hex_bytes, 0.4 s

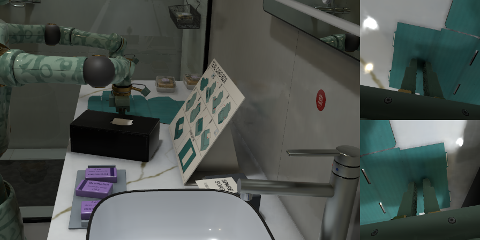R -175 643 1550, 0 100 0, 18 0 -98, 12. L -241 643 1931, 2 100 0, 18 0 -98, 12. Base. Camera 658, 2 37 93, 100 -5 0

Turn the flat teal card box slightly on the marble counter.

9FC7B88068067FA589E4D6418147FB7FD7F559DE47800800800
